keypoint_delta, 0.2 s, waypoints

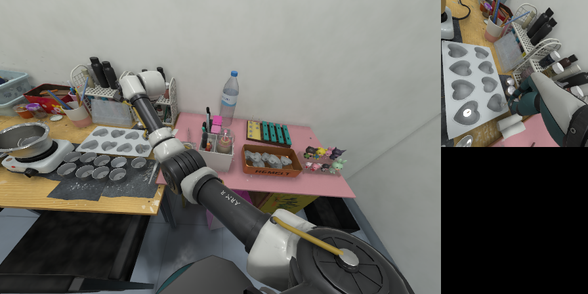R -277 429 541, 0 100 -1, -70 1 71, 0, tips 15 39 124, 16 54 126, 6 44 71, -10 41 62, -22 40 56. Base. Head -38 36. Camera 543, 10 72 69, 99 -13 0

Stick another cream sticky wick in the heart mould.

R489533494502500498496500505t500502500i500497499m500500500r500500501l500500500 B500500500
